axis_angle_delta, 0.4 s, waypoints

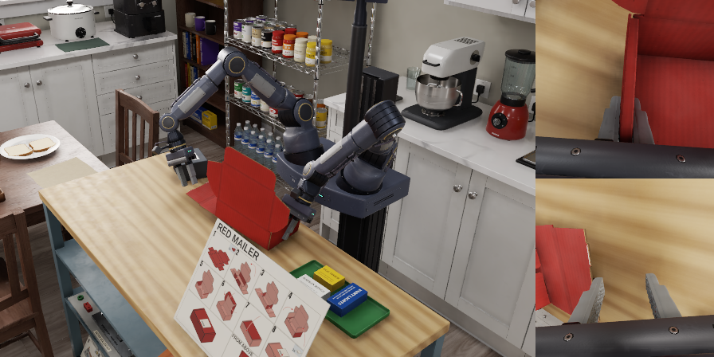R 530 -254 65, -1 48 -88, 19 -86 -47, 48. L 450 167 25, 57 -3 -82, 16 -97 15, 9. Base. Camera 1497 1282 1075, -58 -66 -48, -76 65 2

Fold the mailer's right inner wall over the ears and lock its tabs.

right position: -0.5 2.5 -2.5; rotation: -0.63 -0.63 -0.45 0.3
left position: 0.1 0.0 -0.3; rotation: -0.38 -0.92 0.05 1.5; gripper: 0.0
base: 0.0 0.0 0.0
